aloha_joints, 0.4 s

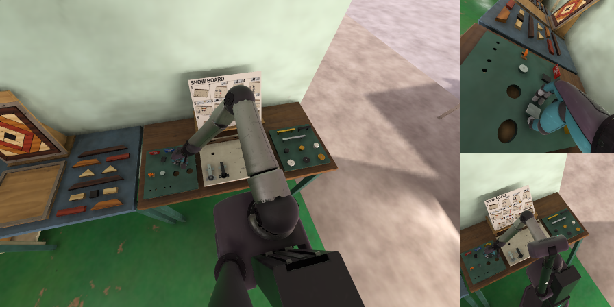R joints -5 75 34 91 19 -5 -79, 479 342 898, 0 0 -100, 38 92 0, 36, tips 15 22 125, 23 73 126, 6 73 125, -10 40 66, -22 39 59. Torso joints 884. Base. Head -12 60. Camera 9 142 1752, 49 -10 -87, -20 -98 0
[-0.081, 1.314, 0.599, 1.592, 0.336, -0.091, -1.376, 0.37, 0.015, 0.022, 0.125, 0.023, 0.073, 0.126, 0.006, 0.073, 0.125, -0.010, 0.040, 0.066, -0.022, 0.039, 0.059, 0.884, 0.000, 0.000, 0.000, -0.201, 1.049]

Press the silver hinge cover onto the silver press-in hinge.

[-0.077, 1.334, 0.603, 1.583, 0.328, -0.101, -1.378, 0.37, 0.015, 0.021, 0.124, 0.024, 0.071, 0.125, 0.006, 0.072, 0.125, -0.011, 0.040, 0.066, -0.021, 0.039, 0.060, 0.884, 0.000, 0.000, 0.000, -0.201, 1.049]
